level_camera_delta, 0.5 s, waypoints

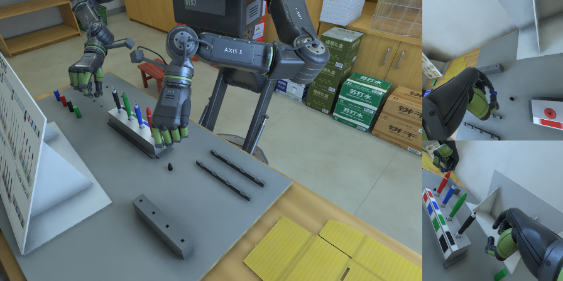R -358 437 692, -3 85 -52, -6 -52 -85, 10, tips 18 29 106, 18 65 108, 6 43 74, -10 40 66, -22 39 59. L -110 431 483, 0 100 0, 24 0 97, 1, tips 18 -34 106, 19 -56 108, 7 -45 63, -10 -42 56, -22 -42 51. Base. Camera 1361, -2 66 75, 100 3 0

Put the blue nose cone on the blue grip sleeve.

R500500500t501499500i501501500m500500500r500500500l500500500 L428436597500500500499t500494498i501507496m500500500r500500500l501501501 B500500500
